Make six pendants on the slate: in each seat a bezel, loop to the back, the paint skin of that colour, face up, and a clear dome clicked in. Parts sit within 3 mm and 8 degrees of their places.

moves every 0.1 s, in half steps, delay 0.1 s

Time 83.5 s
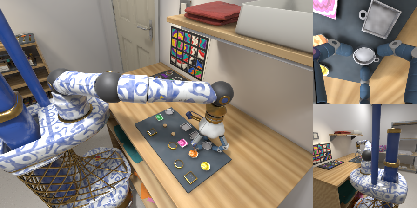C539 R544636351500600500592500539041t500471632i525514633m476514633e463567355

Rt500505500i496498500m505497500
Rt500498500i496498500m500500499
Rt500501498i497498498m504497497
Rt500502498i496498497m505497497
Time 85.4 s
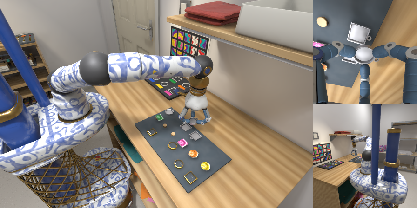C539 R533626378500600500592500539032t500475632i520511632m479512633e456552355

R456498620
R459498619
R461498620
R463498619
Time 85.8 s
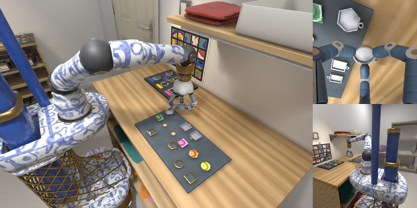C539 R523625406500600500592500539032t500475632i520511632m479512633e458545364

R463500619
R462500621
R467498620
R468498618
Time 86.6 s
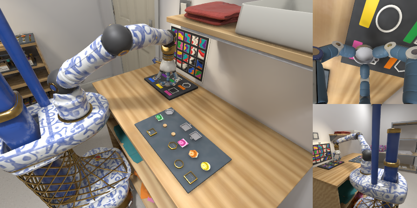C539 R511625453500600500592500539032t500475632i520511632m479512633e466543388

R489504556
R493508534
R497506514
hold
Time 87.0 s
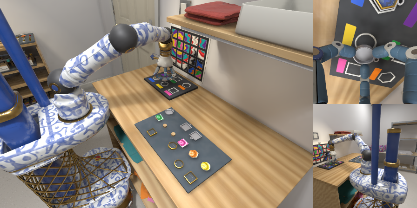C539 R508626466499600500592500539032t500475632i520511632m479512633e469546398

hold
hold
hold
R499520502496500499500
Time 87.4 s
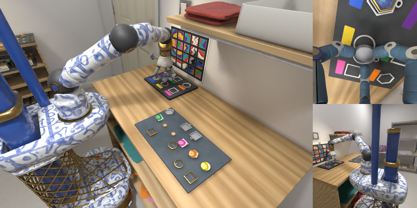C539 R508626466500600500592500539032t500475632i520511632m479512633e469545398

R499540504494498500500
R499538504
R500522500i492496496
R501510498
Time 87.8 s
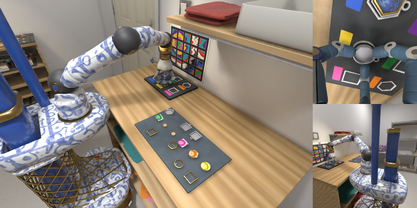C539 R508633467500600498592501540032t500475632i520511632m479512633e471548400

R500506500
R500504500
hold
hold
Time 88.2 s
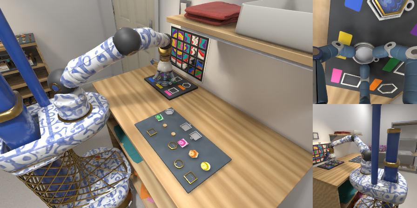C539 R508634467500600498592501540032t500475632i520511632m479512633e471549400

hold
Rt500503498i496498498m505497497
Rt500499500i499500500m501500500
Ri501500500m499500500
Rt500498500i502501500m498501500
Rt500497500i503502500m497502500
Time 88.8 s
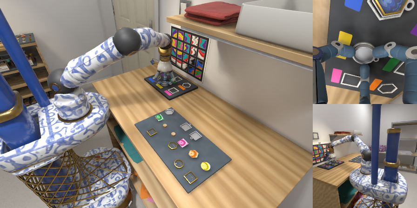C539 R508634467500600498592501540033t500474632i520511632m479512633e471549400

Rt500495500i506504500m495503500
Rt500497500
hold
hold
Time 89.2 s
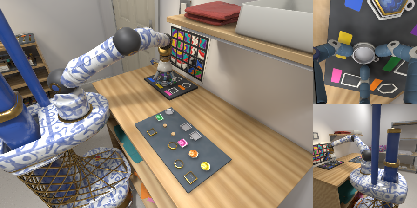C539 R508634467500600498592501540043t500470632i525515632m475515633e471549400

hold
R500480500t500503500i498499500m502499500
R501462492t500501500i497498499m503498498
R507458464t500499500i498499500m502499500
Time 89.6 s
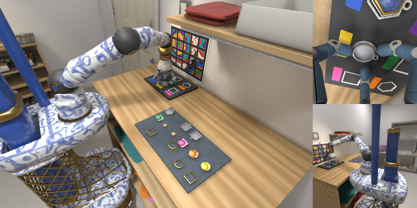C539 R508630466500600498592501540041t500471632i525514632m475514632e470547399

R515466433t500502500m501499500
R522480403500498500500t500505499i496498499m504498499
R526492386t500503499i498499499m502499499
R529498378500498500500t500500501i500500501m499501500
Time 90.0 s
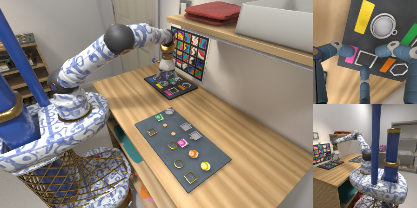C539 R511626451500600498591501541036t500474632i523513632m478513632e467544390

R530500372t500498501m498501501
R530500372500498500500
R529498374
R529498374497498501500
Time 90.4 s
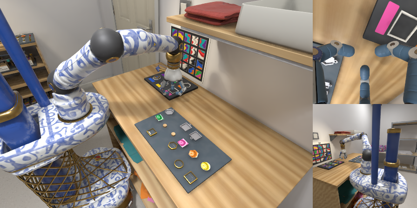C539 R518626421500600499591500542038t500472633i523513633m476513632e459543369

R530500372497496501500
R529500374
R529498374500498500500
R530498372
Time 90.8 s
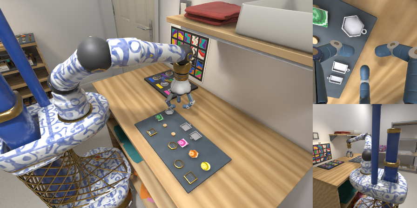C539 R523625398500600498590501544039t500472633i523513633m476513632e455545360

R529500374500498500500
R529500374
R529500374498498499500
R529500374498498499500
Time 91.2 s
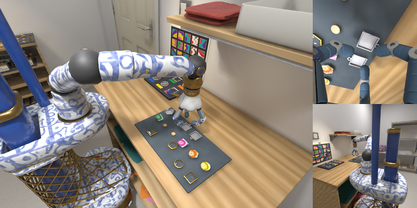C539 R529625371499600500589501545039t500472633i523513633m476513632e452550351

R529498374
R528500376499498497500
R529500380
R525500394498498499500
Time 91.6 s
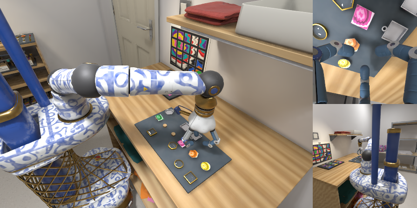C539 R534625344500600500588500547039t500472633i523513633m476513632e453557347

R521502416
R514512447
R507520475498500499500
R505516493
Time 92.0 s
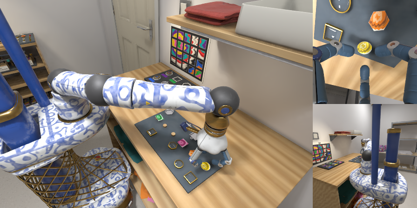C539 R537627328500600500588500547039t500472633i523513633m476513632e459567349

hold
hold
hold
R502520501
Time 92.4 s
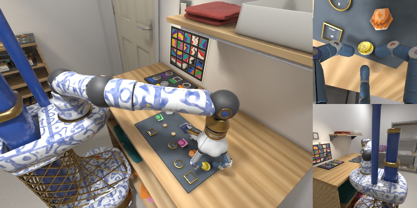C539 R538628328500600499588500547039t500472633i524513633m476513632e459567349

R504536501502498501500
R504536501
R502520501
R500512500
